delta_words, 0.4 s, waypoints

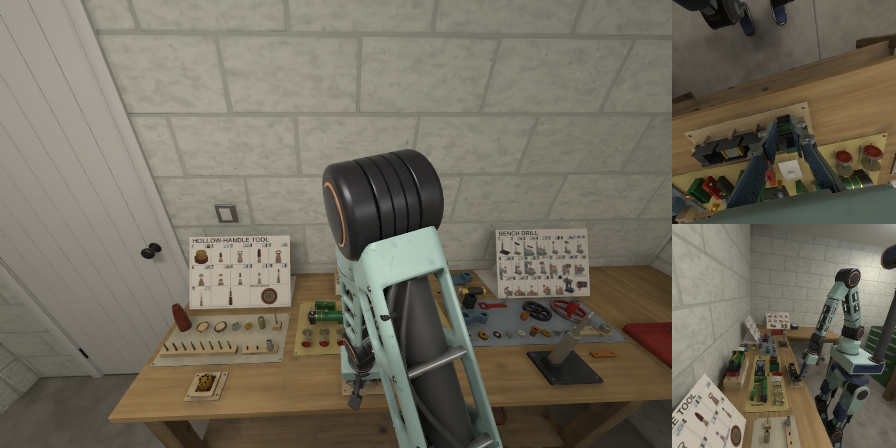R 67 700 349, 4 98 22, -100 5 -2, 23. Base. Camera 759, 0 48 88, 100 0 0

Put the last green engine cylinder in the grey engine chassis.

R down 8 close 10 B500500500
